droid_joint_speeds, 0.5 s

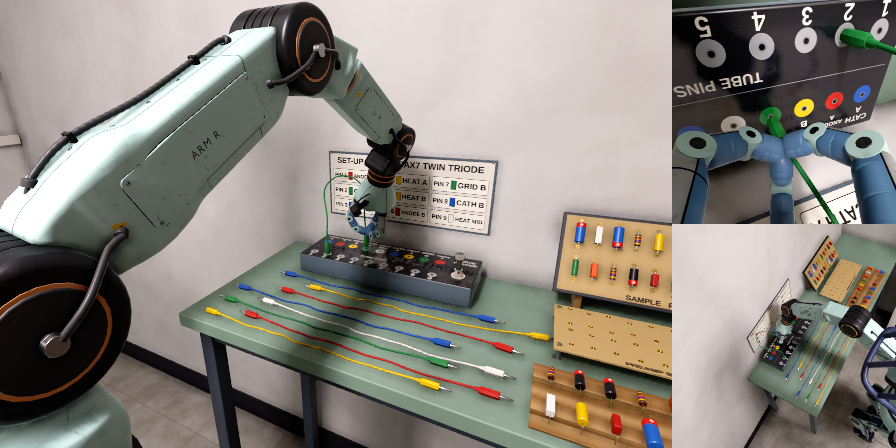R joints -7 44 67 23 51 -73, 635 161 93, 14 34 -93, 37 86 36, 0, tips 0 -8 132, 8 2 134, -7 2 134. Torso joints 231. Base. Camera -66 -344 428, 71 61 -34, 64 -76 -3

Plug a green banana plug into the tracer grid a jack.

[-0.01, 0.06, -0.02, -0.02, -0.05, 0.02, 0.90, 0.000, 0.005, -0.006, -0.006, -0.004, -0.009, 0.006, -0.004, -0.009, 0.000, 0.000, 0.000, 0.000]
